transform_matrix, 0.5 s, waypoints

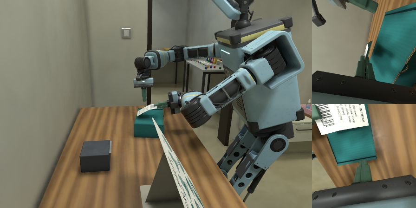R 544 -129 915, -7 11 -99, 100 1 -7, 0. L 473 -2 921, 98 4 -20, -20 -1 -98, 0. Base. Camera 443 1162 1333, 2 -94 -33, -100 -3 2
right matrix: -0.006 0.998 -0.070 0.544 0.994 0.014 0.109 -0.129 0.110 -0.069 -0.992 0.915; gripper: 0.000
left matrix: 0.046 -0.203 0.978 0.473 -0.999 -0.010 0.045 -0.002 0.001 -0.979 -0.203 0.921; gripper: 0.000
base: 0.000 0.000 0.000

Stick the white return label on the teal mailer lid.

right matrix: -0.006 0.997 -0.075 0.543 0.995 0.013 0.101 -0.129 0.102 -0.074 -0.992 0.914
left matrix: 0.024 -0.205 0.978 0.458 -1.000 -0.006 0.023 -0.041 0.001 -0.979 -0.205 0.876
